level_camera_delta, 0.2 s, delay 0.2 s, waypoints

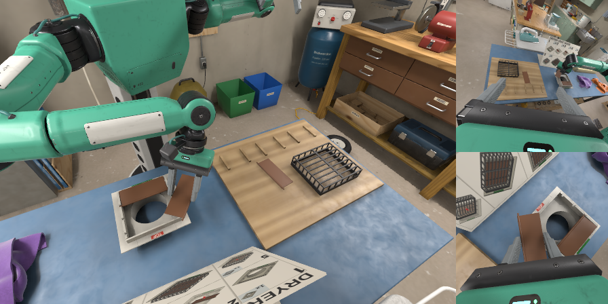R -106 456 316, -20 91 -36, -97 -13 20, 48. L 162 155 795, 6 51 -86, -96 -21 -19, 110. Camera 1430, 1 71 71, 100 -1 0

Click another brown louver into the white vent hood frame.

R465500500501536502490 L500500500500500500500
